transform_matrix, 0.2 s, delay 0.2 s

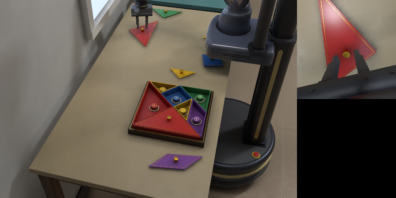R 543 -94 43, 0 1 -100, 96 29 0, 36. Base. Camera 55 1515 1075, 20 -70 -68, -97 -26 -2
matrix: -0.291 0.957 -0.001 0.543 0.957 0.291 0.007 -0.094 0.007 0.001 -1.000 0.043; gripper: 0.036
base: 0.000 0.000 0.000

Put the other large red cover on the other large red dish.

matrix: -0.291 0.957 0.001 0.544 0.957 0.291 0.006 -0.094 0.006 0.003 -1.000 0.026
